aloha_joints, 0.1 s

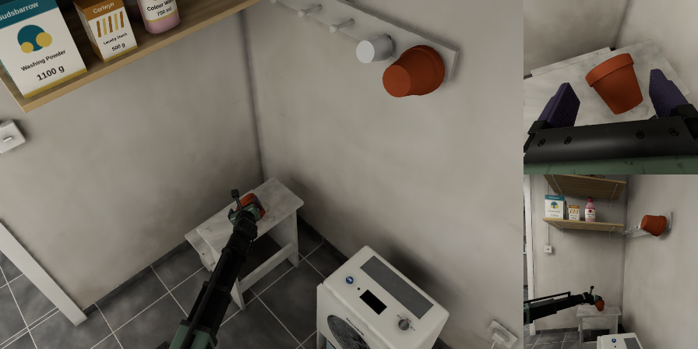R joints 59 110 107 38 -37 -67, 501 -620 603, 73 -50 -47, -37 -86 35, 93. Torso joints 219. Base. Camera -378 -124 1878, 56 -37 -74, -63 -77 -9
[1.030, 0.110, 0.107, 0.664, -0.639, -1.175, 0.99, 0.219, 0.000, 0.000, 0.000]

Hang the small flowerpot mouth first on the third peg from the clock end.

[1.097, 0.118, 0.115, 0.868, -0.809, -1.325, 0.99, 0.219, 0.000, 0.000, 0.000]
